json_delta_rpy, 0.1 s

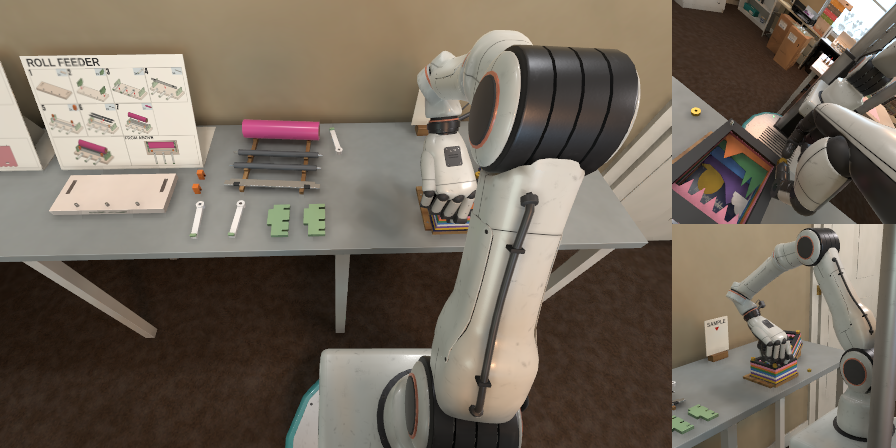R 490 -102 862, 1 -2 -100, -99 -14 0, 0, tips 25 51 155, 26 83 156, 9 63 93, -14 60 83, -31 58 75. Base. Head 0 54. Camera 14 156 1473, 58 0 -81, 0 -100 0

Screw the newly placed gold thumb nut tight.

{"arm": {"position": {"x": 0.7, "y": -0.3, "z": -0.1}, "rotation": {"roll": 0.0, "pitch": -0.1, "yaw": -12.2}, "thumb": {"thumb_x": 0.0, "thumb_y": -0.9, "thumb_z": 0.5}, "middle": {"middle_x": 0.0, "middle_y": 0.1, "middle_z": -1.0}}}
